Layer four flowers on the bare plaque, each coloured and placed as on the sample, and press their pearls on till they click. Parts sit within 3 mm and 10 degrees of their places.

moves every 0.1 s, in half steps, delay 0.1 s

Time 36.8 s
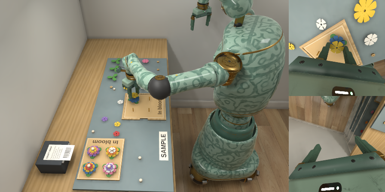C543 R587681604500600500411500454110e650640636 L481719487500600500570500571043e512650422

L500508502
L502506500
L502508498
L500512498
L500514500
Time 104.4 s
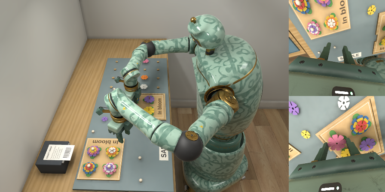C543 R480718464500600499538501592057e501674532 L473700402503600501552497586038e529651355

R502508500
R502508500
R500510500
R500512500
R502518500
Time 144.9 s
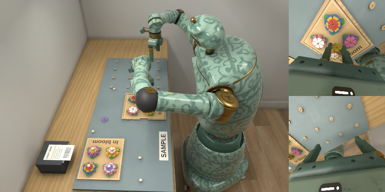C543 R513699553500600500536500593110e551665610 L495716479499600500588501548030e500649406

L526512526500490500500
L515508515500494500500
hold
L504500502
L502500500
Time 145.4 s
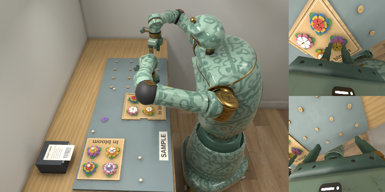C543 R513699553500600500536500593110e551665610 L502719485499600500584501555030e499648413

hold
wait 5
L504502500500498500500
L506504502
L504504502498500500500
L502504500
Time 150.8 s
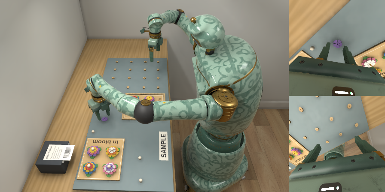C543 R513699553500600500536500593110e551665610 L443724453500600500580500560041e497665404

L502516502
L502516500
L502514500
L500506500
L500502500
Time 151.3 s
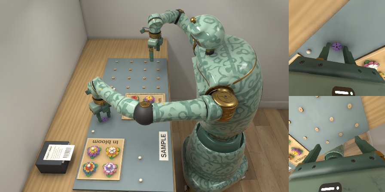C543 R513699553500600500536500593110e551665610 L443728454500600500580500560041e497667404

hold
hold
L502498500500500500485
hold
hold
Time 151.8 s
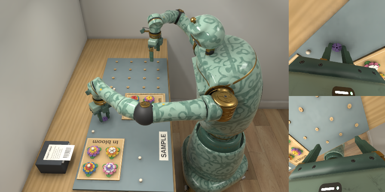C543 R513699553500600500536500593110e551665610 L443729454500600500580500560030e497667404

hold
L500496498
L500484498
L504468502
L525452508
L547444514500502500500
L566452517500504500500e510454473
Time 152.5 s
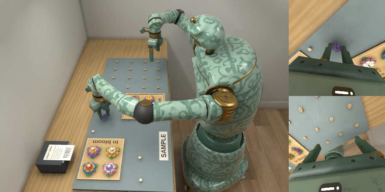C543 R512699553500600500536500593110e551665610 L445723455500600500580500560030e497664403

L578466522
L582482524500502498500
L584494526500504498500
L582504524
L578508522500504498500
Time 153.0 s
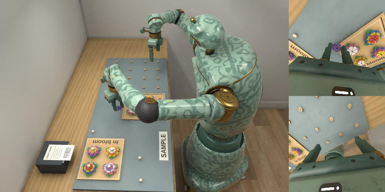C543 R513699553500600500536500593110e551665610 L465715460499600500582501558030e500654396

L562512519502504498500
L547514514
L531512508
L518508505500502500500
L510504503
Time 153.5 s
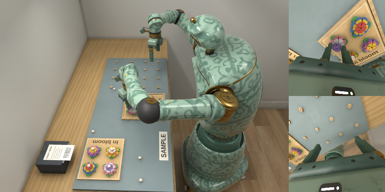C543 R513699553500600500536500593110e551665610 L479718465499600500583500556030e501653395

hold
hold
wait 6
L500502500498500500500
L498506500496500498500
L500508500496500498500
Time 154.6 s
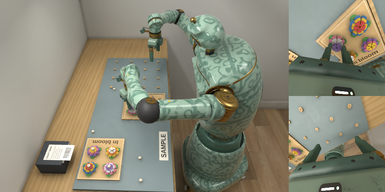C543 R513699553500600500536500593110e551665610 L480719465500600500583500555030e501654395

L502508500
L502510500
L502514500
L500514500
L500510500
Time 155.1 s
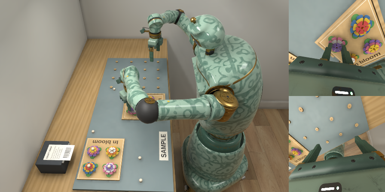C543 R513699553500600500536500593110e551665610 L480723465500600498583501555030e500655397

hold
hold
hold
hold
hold
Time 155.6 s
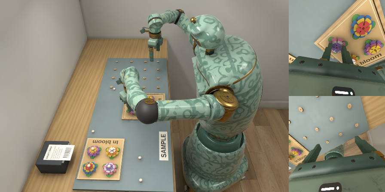C543 R513699553500600500536500593110e551665610 L480723465500600498583501555030e500656397

L502500500500500500510
L502500500500500500508
hold
hold
L500488500
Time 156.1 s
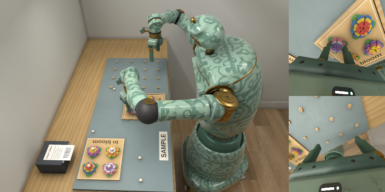C543 R513699553500600500536500593110e551665610 L480724465500600498583501555038e500656397

L500468500
L483458487
L451462466500502500500
L426476450500504500485
L417490442500504500500
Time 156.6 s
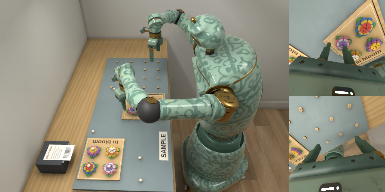C543 R513699553500600500536500593110e551665610 L473716461500600498584501554038e501653395

L417496442500504500500
L415498442500504502500
L415500442502506502500
L415502442
L419506444500504502500
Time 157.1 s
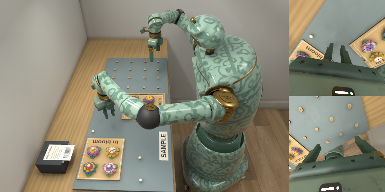C543 R513699553500600500536500593110e551665610 L452715447501600499586500551023e501658392

L424514450500506502500
L434522457
L451528468498504502500
L468526478
L481518487500502502500
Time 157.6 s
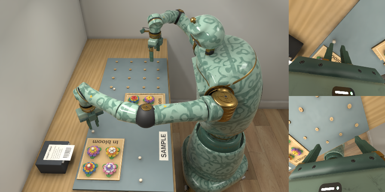C543 R513699553500600500536500593110e551665610 L434720434501600500588499547023e498665399

L492512495500502502500
L498504498
hold
hold
hold
hold
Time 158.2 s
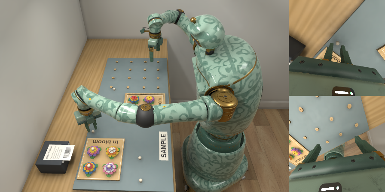C543 R513699553500600500536500593110e551665610 L431722432500600500589500546023e497667401

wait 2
L500510504500506500500
L500522506500512500500
L500526506500510500500
L500520502
L502512500
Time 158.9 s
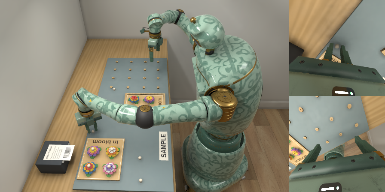C543 R513699553500600500536500593110e551665610 L431727433500600500591500541023e497670402

L502506500
L500502500
L500500500
hold
L502498500500500500484
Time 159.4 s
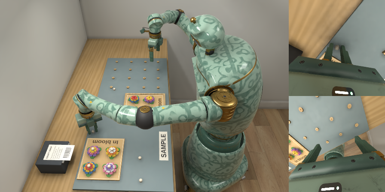C543 R513699553500600500536500593110e551665610 L431729433500600500591500541023e497671402

hold
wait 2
L500496500
L500484500
L506466502
L527448516
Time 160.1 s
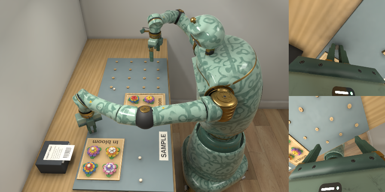C543 R513699553500600500536500593110e551665610 L431727433500600500591500541013e497670402

L551440532502498500500e513452461
L572454543e513456459
L584472552500498498500
L589490555500496498500
L591496557
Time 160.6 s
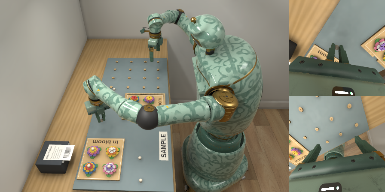C543 R513699553500600500536500593110e551665610 L445715442499600500591501542013e500661393

L593498557502498498500
L591500557502496498500
L584502554
L580506552500498498500
L566510543500498498500
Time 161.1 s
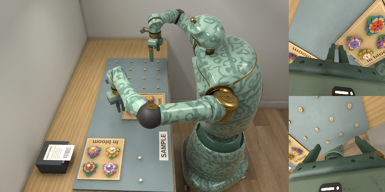C543 R513699553500600500536500593110e551665610 L468715457499600500590501545013e502656391

L551514532500498500500
L534514519502498500500
L521508512
hold
L504500502
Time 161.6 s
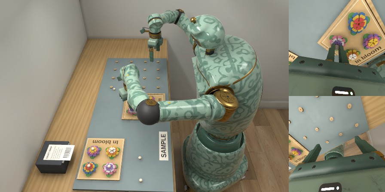C543 R513699553500600500536500593110e551665610 L480718465499600501589500546013e501655394

hold
hold
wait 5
L500502500500498500500
L500506500
L500508500
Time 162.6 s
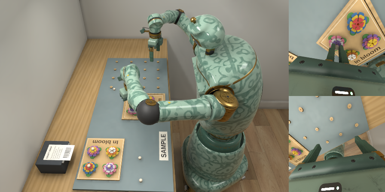C543 R513699553500600500536500593110e551665610 L480719465499600501589500546013e501655395

L500506500
L500506500
L502508502
L502510500
L502510500
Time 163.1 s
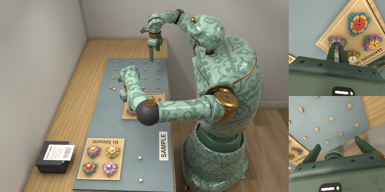C543 R513699553500600500536500593110e551665610 L480721465499600501588500547013e500656395

L500512500
L500516500
hold
hold
L502508500
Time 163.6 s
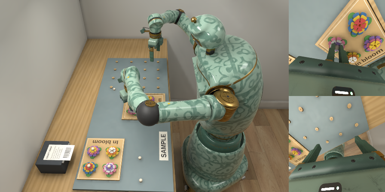C543 R513699553500600500536500593110e551665610 L480722465499600501588501547013e500657395

L502502500
L502496500
L502492500
hold
hold
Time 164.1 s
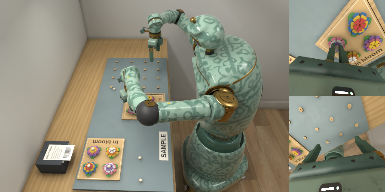C543 R513699553500600500536500593110e551665610 L480721465499600501588500547013e500657395

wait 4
L500500500
hold
L502502498500500500510
L502500498
hold
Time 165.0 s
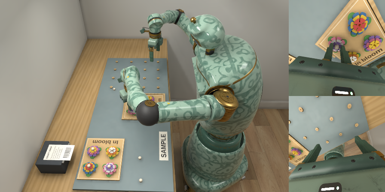C543 R513699553500600500536500593110e551665610 L480721465499600501588500547023e500657395

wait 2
L500492500
L500484500
L502474500
L504468494
L507476457
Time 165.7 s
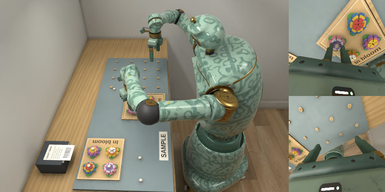C543 R513699553500600500536500593110e551665610 L480719465499600501588500547023e501655395

L512488419
L514496399
L516500396
L516500396
L516500396
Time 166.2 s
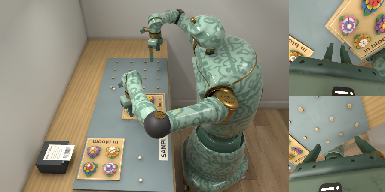C543 R513699553500600500536500593110e551665610 L483715445499600501588501547023e509654376

L516500396
L514500397
L514500397498500498500
L514502399
L514510403
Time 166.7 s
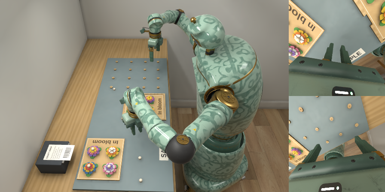C543 R513699553500600500536500593110e551665610 L486715418499600501588501547023e526658355

L513518413
L511524431
L508528451498500498500
L505524467
L503514482
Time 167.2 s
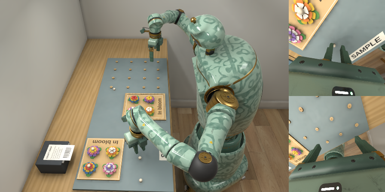C543 R513699553500600500536500593110e551665610 L489719398499600500588500547023e541665345

L501506492500500500500
hold
hold
hold
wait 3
L498512498500508500500
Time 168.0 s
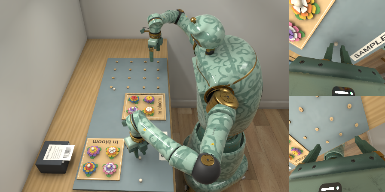C543 R513699553500600500536500593110e551665610 L489722395500600500588500547023e543666344

L496524496500514500500
L496526498500512500500
L500520500
L502512500
L502506500
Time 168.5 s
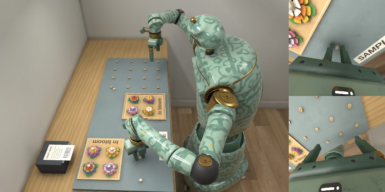C543 R513699553500600500536500593110e551665610 L488728394500600500592500540023e542668345

L500504500
hold
hold
L502498500500500500484
hold
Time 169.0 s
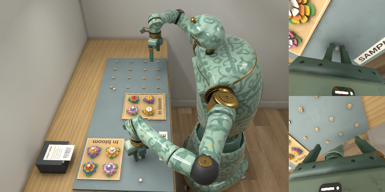C543 R513699553500600500536500593110e551665610 L488729394500600500592500540023e542668345

hold
hold
L500496500
L500484500
L502468504
L506448530500498500500
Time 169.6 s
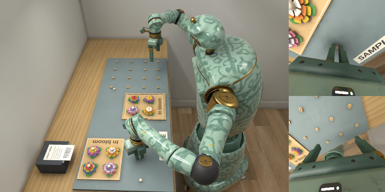C543 R513699553500600500536500593110e551665610 L488726394500600500592500540013e542668345

L511438559
L515452585500498500500e452460530
L520474597500498500500
L520490601500498500500
L520496605502496500500
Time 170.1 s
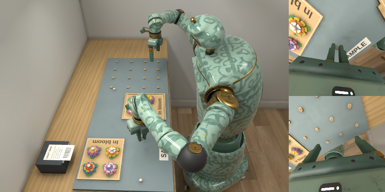C543 R513699553500600500536500593110e551665610 L491715411500600499591501541013e533660351

L520498605
L520498605502498500500
L518500605502498500500
L518500607502496502500
L518502601
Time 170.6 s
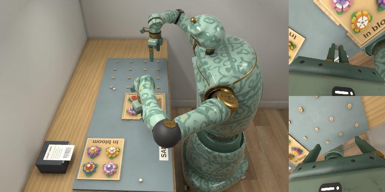C543 R513699553500600500536500593110e551665610 L497715439500600499590500544013e515653369

L517504591502498500500
L514512575502498500500
L511516559
L507514540502498500500
L504508522
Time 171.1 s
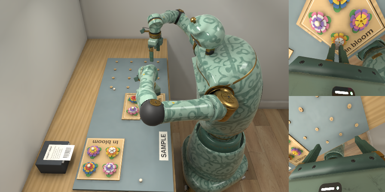C543 R513699553500600500536500593110e551665610 L501718462500600500589500546013e504650389

L503504510
hold
hold
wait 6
L500502498502500502500
L500504498
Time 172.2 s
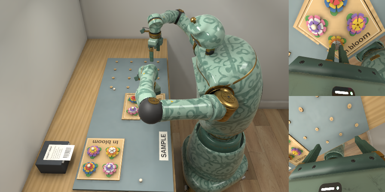C543 R513699553500600500536500593110e551665610 L501719464500600500589500546013e503651392

L500506498
L502508500
L502508500
L502508500
L502510500
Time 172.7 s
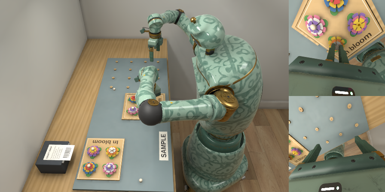C543 R513699553500600500536500593110e551665610 L501721464499600501589500546013e502652391

L502512500
L502512500
L502514498
L502514498
hold
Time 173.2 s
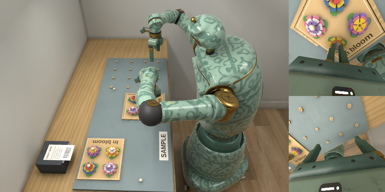C543 R513699553500600500536500593110e551665610 L501722464499600501589501546013e502653391

hold
L502508498
L502502498
L502496498
L502492498
hold
L500494500
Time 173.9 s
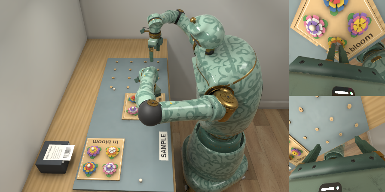C543 R513699553500600500536500593110e551665610 L501721464499600501589500546013e502653391

hold
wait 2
L502500498
L502502498
hold
L500502498500500500510
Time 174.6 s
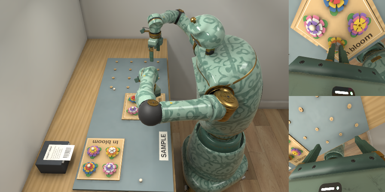C543 R513699553500600500536500593110e551665610 L501721464499600501589500546013e502653391

hold
hold
hold
L502498500
L502492500
L502484500
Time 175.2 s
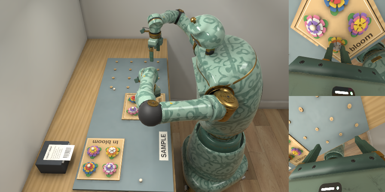C543 R513699553500600500536500593110e551665610 L501722464499600501589500546023e502653391

L500474500
L500468494
L497474456
L493486416
L490494396
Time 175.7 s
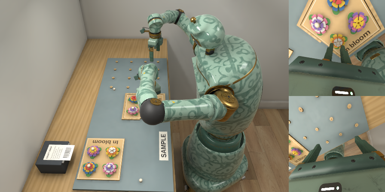C543 R513699553500600500536500593110e551665610 L501716460499600501589500546023e505649387

L488498393
L488500395498500498500
L490502394
L490502394
L490500392
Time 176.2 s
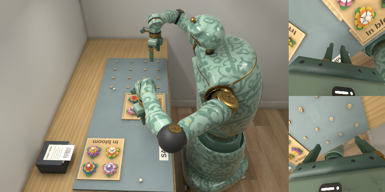C543 R513699553500600500536500593110e551665610 L497715435499600502589500546023e520654362

L490500392
L490500394
L488500395
L488502393
L488502393
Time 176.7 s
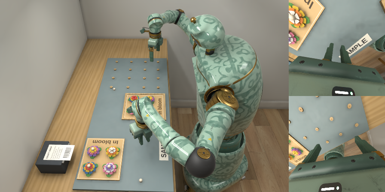C543 R513699553500600500536500593110e551665610 L494715406499600501589500546023e541662346

L488502395498502498500
L488508399
L489516409
L492524426
L496528446
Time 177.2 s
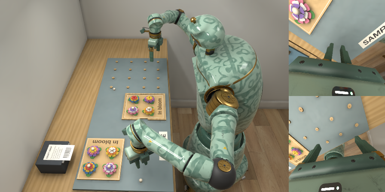C543 R513699553500600500536500593110e551665610 L491717377500600501589499546023e554667340

L497522466
L498514480
hold
hold
hold
